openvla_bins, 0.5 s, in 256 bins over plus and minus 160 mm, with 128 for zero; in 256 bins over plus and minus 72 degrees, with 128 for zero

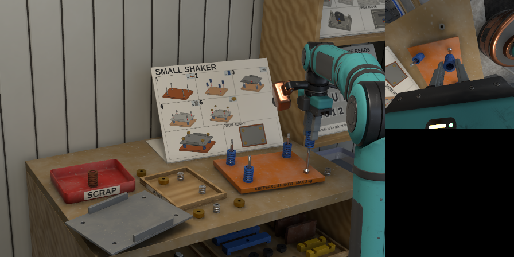R 338 14 1696, -3 93 36, 37 35 -86, 26. Camera 762, 3 -93 -36

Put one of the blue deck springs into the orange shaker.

127 153 138 128 128 128 0
